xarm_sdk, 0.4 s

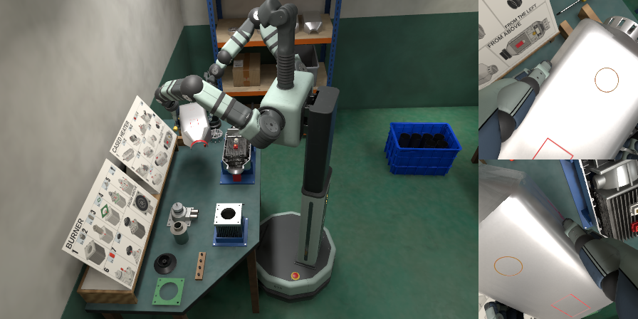R 495 -21 1116, 69 62 -37, -50 4 -86, 27, tips 49 85 63, 22 121 81, 3 130 85, -15 122 81. L 506 24 1107, -63 -57 -53, -60 -9 80, 25, tips 47 -87 63, 24 -120 81, 3 -129 86, -14 -120 83. Base. Camera -275 1161 2060, 32 -66 -68, -93 -37 -7
right.set_servo_cartesian([494.8, -20.8, 1116.5, -113.4, 19.9, -56.1])
right.set_gripper_position(289)
right.move_thumb(49.5, 85.2, 63.4)
right.move_index(21.7, 120.8, 80.7)
right.move_middle(3.1, 129.6, 84.8)
right.move_ring(-15.4, 121.5, 81.5)
left.set_servo_cartesian([506.2, 24.2, 1106.8, 123.7, -16.5, -58.4])
left.set_gripper_position(263)
left.move_thumb(46.9, -86.9, 63.0)
left.move_index(23.7, -119.9, 81.3)
left.move_middle(3.4, -128.9, 86.0)
left.move_ring(-14.4, -120.3, 82.9)
base.move(0.0, 0.0, 0.0)

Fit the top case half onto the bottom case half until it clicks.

right.set_servo_cartesian([497.8, -19.5, 1118.1, -112.3, 20.0, -56.1])
right.set_gripper_position(232)
right.move_thumb(46.8, 86.7, 62.7)
right.move_index(22.3, 119.1, 82.6)
right.move_middle(2.7, 124.8, 90.0)
right.move_ring(-15.3, 119.0, 84.5)
left.set_servo_cartesian([503.2, 22.4, 1107.0, 123.0, -16.5, -58.7])
left.set_gripper_position(235)
left.move_thumb(46.7, -87.0, 63.0)
left.move_index(22.7, -115.0, 86.9)
left.move_middle(3.5, -128.6, 86.3)
left.move_ring(-15.5, -118.5, 85.5)
base.move(0.0, 0.1, 0.0)
